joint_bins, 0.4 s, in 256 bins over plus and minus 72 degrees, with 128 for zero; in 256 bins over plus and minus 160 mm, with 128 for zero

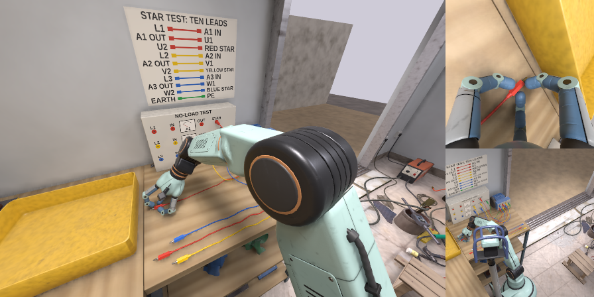R joints -11 16 89 40 61 -39, 516 246 858, 1 61 -79, 87 39 30, 19, tips 0 -17 132, 16 9 133, -15 10 133. Torso joints 40. Base. Head -24 30. Camera 99 173 1307, 79 -35 -51, -41 -91 0

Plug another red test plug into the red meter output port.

128 128 128 128 128 128 17 128 132 128 125 126 128 132 125 128 128 128 128 128 128 128
